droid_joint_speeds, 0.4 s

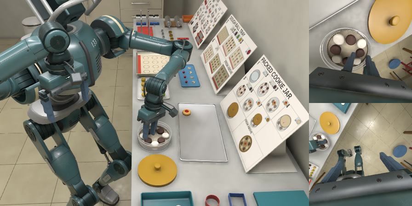R joints 127 57 -87 116 -55 110 -114, 324 -230 330, 0 0 -100, 0 -100 0, 110. L joints 80 32 -87 111 -96 82 -106, 394 49 60, -2 -17 -99, -8 -98 17, 32. Torso joints 335. Base. Camera 888 -596 821, -47 65 -60, 80 60 1

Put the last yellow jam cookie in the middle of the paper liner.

[0.00, 0.00, 0.00, 0.00, 0.00, 0.00, 0.00, 0.00, 0.17, 0.45, 0.14, 0.20, 0.20, 0.24, 0.10, 0.56, 0.000, 0.000, 0.000, 0.000]
